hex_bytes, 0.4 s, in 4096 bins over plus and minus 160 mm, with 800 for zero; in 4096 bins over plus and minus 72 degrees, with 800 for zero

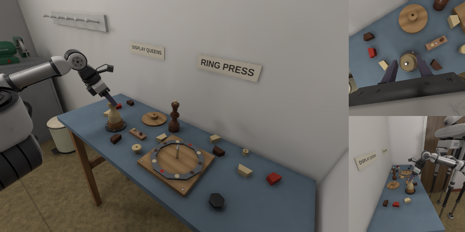R -274 355 694, 37 88 29, 61 0 -80, 49. Base. Camera 498, 2 52 85, 100 -5 0

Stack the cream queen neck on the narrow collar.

9088B76C88008008008DD800800800
